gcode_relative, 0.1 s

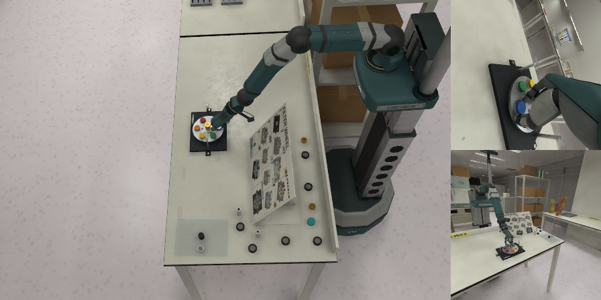R 724 36 941, 15 -29 -94, 89 45 0, 17, tips 14 24 124, 15 68 125, 7 45 63. Base. Camera 649 1154 2565, 3 -52 -85, -100 4 -6

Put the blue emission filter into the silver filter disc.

G91 G1 X-2.0 Y-1.8 Z10.4 A0.0 B0.0 C0.0 S18.9
